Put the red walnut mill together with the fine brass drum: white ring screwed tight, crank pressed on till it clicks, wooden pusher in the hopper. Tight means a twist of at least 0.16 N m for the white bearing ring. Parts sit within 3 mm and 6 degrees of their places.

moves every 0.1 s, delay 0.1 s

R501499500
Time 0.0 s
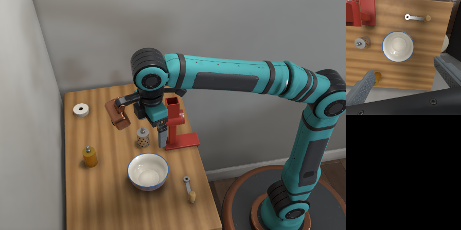C547 R486711429500600500549500413110

B496499500
B484496500
B469492500
B455488500
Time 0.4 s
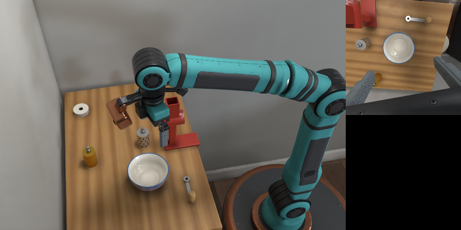C547 R488711431501600500549500413110

B446486500
B443485500
B445486500
B451487500
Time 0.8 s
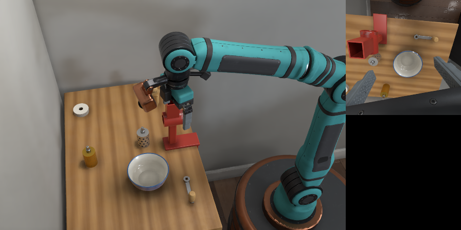C547 R507711449500600500549500413110

B462490500
B477494500
hold
hold
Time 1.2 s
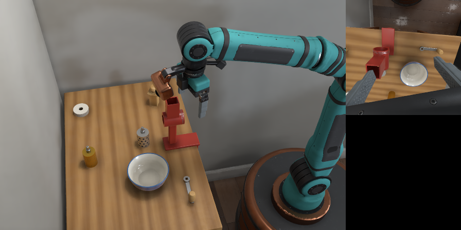C547 R515711457500600500549500413110

hold
hold
hold
hold
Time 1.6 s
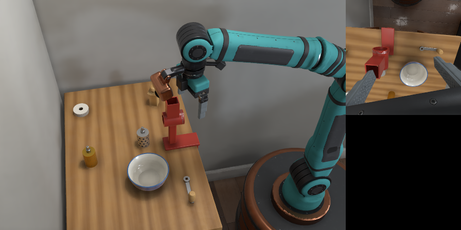C547 R515711456500600500549500413110

hold
R492503499499501504460
R480507498498503509460
R459515496496506517460
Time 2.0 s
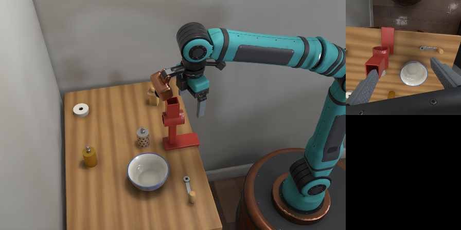C547 R514711456499600500549500413087

R440522494494508523464
R425528493492510526500
R416531494492511526500
R413533495492511523500
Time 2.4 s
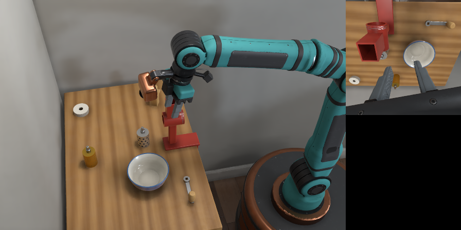C547 R496718455477597495541504409040

R413534495493510520500
R415537495493509516500
R416539495494508513500
R417541496495507509500
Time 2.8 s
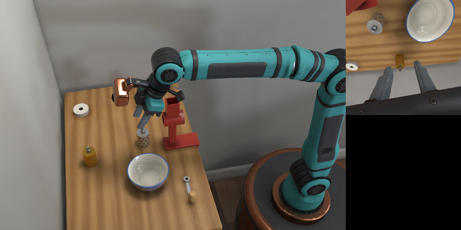C547 R470729453458591491530504405040

R419542496496507507500
R421543496496506504500
R427541496497505503500
R440535497498504502500
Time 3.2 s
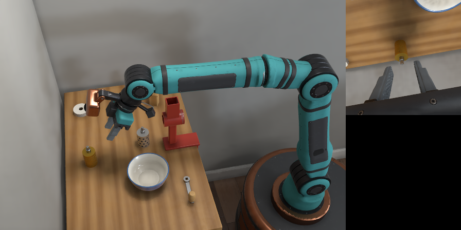C547 R445742452452587490523502403040

R455527498
R474515498499502501500
R488507499
hold
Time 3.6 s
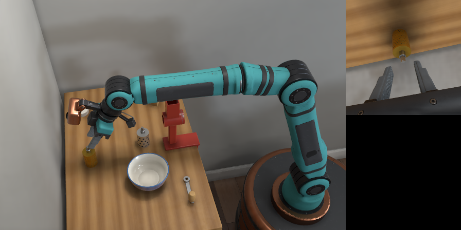C547 R431751451451587490520500402040

hold
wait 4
R502497499
hold
hold
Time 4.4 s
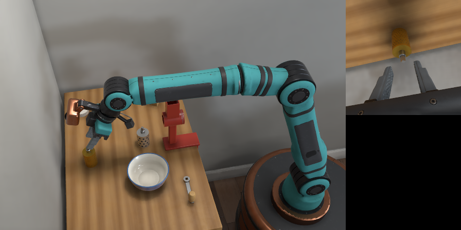C547 R430751451451587490520500402040

hold
R502498500
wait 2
R500504499
R498510499
R495520498
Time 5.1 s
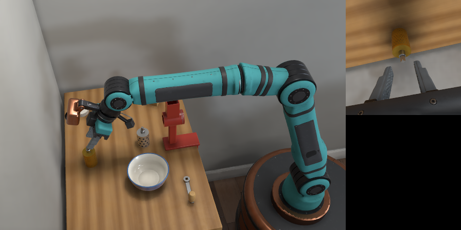C547 R431751451451587490520500402040

R493526498
R494525498
R496519499
R499510499
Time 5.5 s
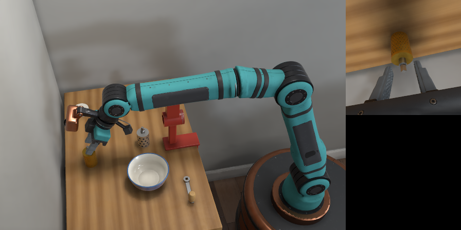C547 R428759451451587490520500402040

R500504500
hold
R501500500500500500467
hold
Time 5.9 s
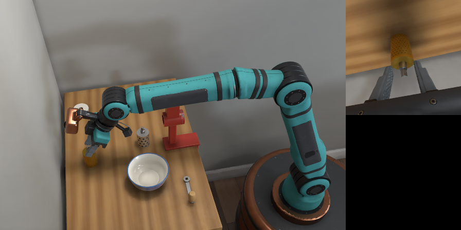C547 R428761451451587490520500402039

hold
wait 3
R502493499
R503486499
R511473501499500502500
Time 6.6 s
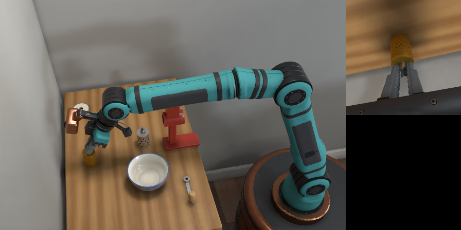C547 R428761451451587490520500402014

R521461502498501503500
R537450505496502506500
R551445506494503508500
R562445507493503510500
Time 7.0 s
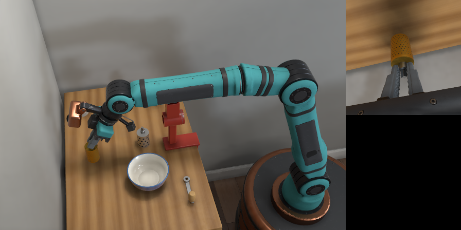C547 R434750451448585489519498402014

R569446508492504512500
R572449508491505513500
R575452508489505515500
R577457507488506516500
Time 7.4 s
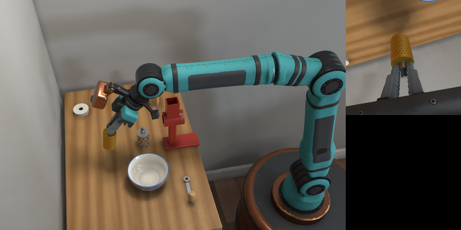C547 R451736454439578485515493401014

R579461506487506518500
R580465506485507521500
R582470505484508523500
R583476506482510526500
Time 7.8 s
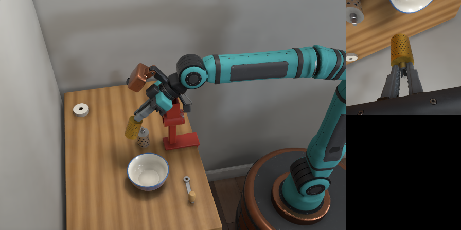C547 R474724456425563480511482402014

R584483507480511528500
R584491510478512529500
R583499513477513530500
R579508518476514530500
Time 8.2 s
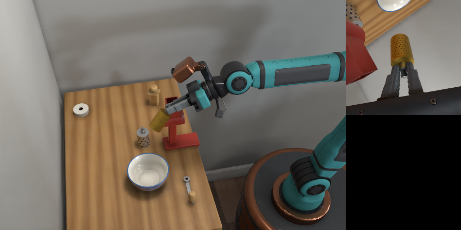C547 R499717457409535479509466406014

R574517523476516529500
R567528529476518528500
R559538535476520527500
R542548540478523524500
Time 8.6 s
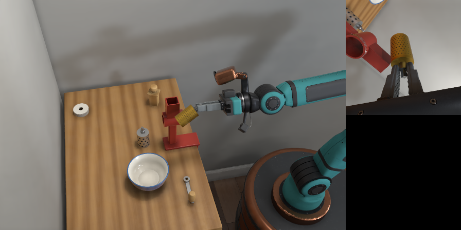C547 R525722464400496492509443418014

R526554541480524520500
R510549535485522515500
R500540527490518510500
R496525516494512505500
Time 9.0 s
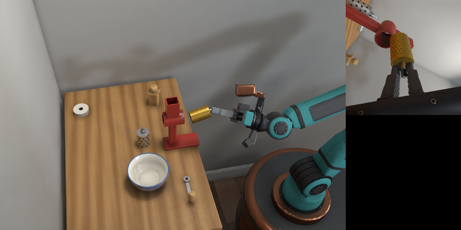C547 R533736474404478515505430429014

hold
hold
hold
hold
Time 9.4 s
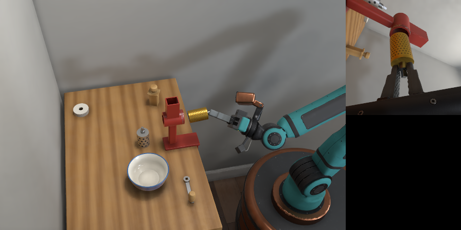C547 R532742478407475526501426432014

hold
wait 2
R499499501500500501500
hold
R499500501
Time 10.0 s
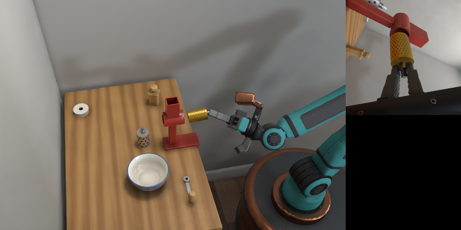C547 R532742478407475526501426432014

hold
hold
R500499500
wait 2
R497500499500501501500
R494500497499502502500
